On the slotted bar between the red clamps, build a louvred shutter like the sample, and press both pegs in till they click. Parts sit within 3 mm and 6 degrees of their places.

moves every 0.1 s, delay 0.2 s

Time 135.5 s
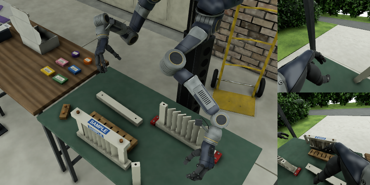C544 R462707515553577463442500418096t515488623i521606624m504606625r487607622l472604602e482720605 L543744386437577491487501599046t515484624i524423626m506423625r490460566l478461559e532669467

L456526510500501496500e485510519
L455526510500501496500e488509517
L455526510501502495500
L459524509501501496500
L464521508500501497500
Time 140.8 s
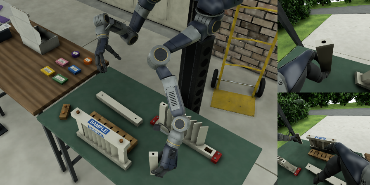C544 R462707515553577463442500418096t515488623i521606624m504606625r487607622l472604602e482720605 L515762399452588506501494600018t515470624i524438626m507437625r490458557l478459551e519673481

L548497518503512500500t503480493e520506480
L548497519503514501500t503479493i498512496e525510479
L547498520503516501500t503478492i498513496r500499500e528511479
L547500522502516502500t503477492e531513480
L545501523500516503500e533515482
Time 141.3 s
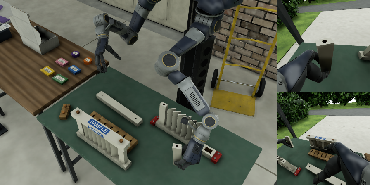C544 R462707515553576463442500418096t515488623i521606624m504606625r487607622l472604602e482720605 L542760408456588520522489597017t515470624i524438626m506437625r489458556l478458551e528676472

L545503525499516504500e536516484
L544505526498515505500t503479493e538517486
L541506525497514505500e537517490
L536507523496512505500t503481494i498512496m500508497e534516493
L529506519496510504500i498511496e529512496
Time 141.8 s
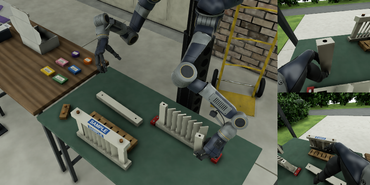C544 R462707515553577463442500418096t515488623i521606624m504606625r487607622l472604602e482720605 L566762421460586532550491586017t515470624i524438626m506437625r490457556l478458551e547684463

L521504515497507503500
L512502509498504502500t503482494m499507497
L505501505
hold
Lt503480493i498512496m500508496
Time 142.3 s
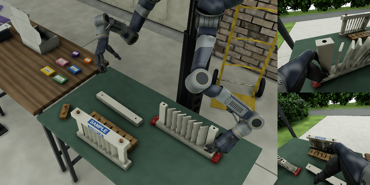C544 R462707515553577463442500418096t515488623i521606624m504606625r487607622l472604602e482720605 L580765430459585534564500577017t515470624i524438626m507437625r490457556l478458551e561690461

hold
Lt503478493i498513496m500509497
Lt503477492m499509497
Li498513495m499509496
Lt503478492m499509496
